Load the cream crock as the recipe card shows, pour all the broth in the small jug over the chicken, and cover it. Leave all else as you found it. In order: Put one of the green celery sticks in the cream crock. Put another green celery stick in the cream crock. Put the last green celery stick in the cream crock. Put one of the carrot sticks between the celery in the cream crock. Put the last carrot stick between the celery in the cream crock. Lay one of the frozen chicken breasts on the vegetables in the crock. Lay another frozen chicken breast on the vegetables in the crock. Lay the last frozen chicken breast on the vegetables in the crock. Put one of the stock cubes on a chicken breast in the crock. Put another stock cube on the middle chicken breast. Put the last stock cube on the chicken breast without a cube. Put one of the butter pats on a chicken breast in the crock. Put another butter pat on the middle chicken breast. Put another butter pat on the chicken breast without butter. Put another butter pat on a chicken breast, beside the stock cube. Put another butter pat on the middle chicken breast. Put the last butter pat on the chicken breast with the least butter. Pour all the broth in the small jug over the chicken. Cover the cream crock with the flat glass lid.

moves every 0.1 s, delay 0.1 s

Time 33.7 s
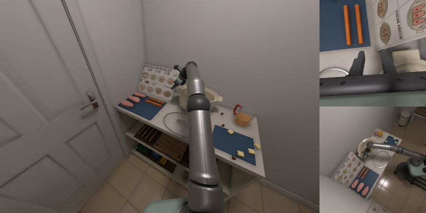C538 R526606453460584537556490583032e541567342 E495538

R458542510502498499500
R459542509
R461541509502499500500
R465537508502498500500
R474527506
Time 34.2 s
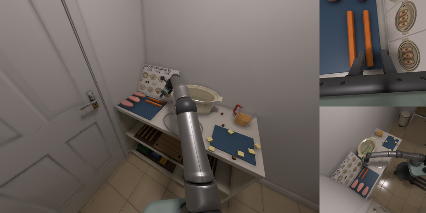C538 R503629458459583538553487584032e529573345 E495538

R484517504
R493507501501500499500
hold
R500500500500500500500
hold
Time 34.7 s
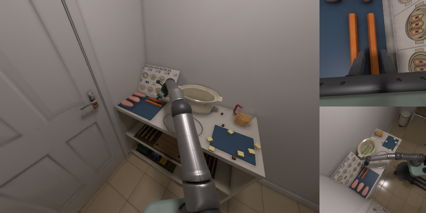C538 R497635460460583539552486584032e525578347 E495538

hold
R498504502
R495510505
R492516507
R491518508
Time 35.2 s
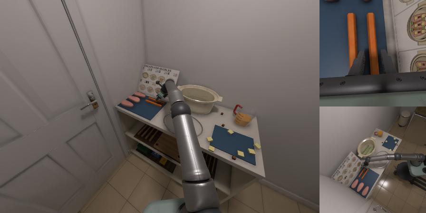C538 R495638461460583538552486584032e525581348 E495538

R493516508
R495512506
R497506503
hold
hold
